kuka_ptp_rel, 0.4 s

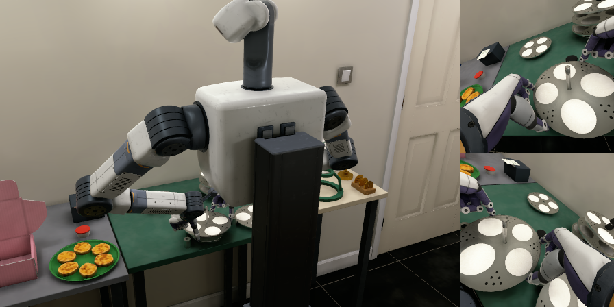R joints 32 40 -73 94 33 -33 43, 468 -81 47, -11 24 -96, 90 44 1, 52, tips 11 3 125, 13 94 127, 7 45 63, -10 43 56, -22 42 51. L joints 39 33 -99 107 -6 -74 122, 408 67 46, 9 -24 -97, -95 -31 -1, 56, tips 12 1 125, 13 -94 126, 6 -45 63, -10 -43 56, -22 -42 51. Torso joints 891. Base. Camera -887 499 937, 84 -38 -39, -41 -91 1

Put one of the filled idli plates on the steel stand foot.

R: PTP_REL {A1 -0.43, A2 -0.76, A3 -0.23, A4 -1.90, A5 -0.13, A6 1.31, A7 -0.52}
R: GRIP(37.0)
R: SET_thumb({thumb_x 1.1, thumb_y -0.3, thumb_z 0.1})
R: SET_index({index_x 0.2, index_y -1.5, index_z -0.2})
L: PTP_REL {A1 -0.85, A2 -0.55, A3 -0.05, A4 -1.93, A5 -0.88, A6 1.24, A7 0.49}
L: GRIP(40.6)
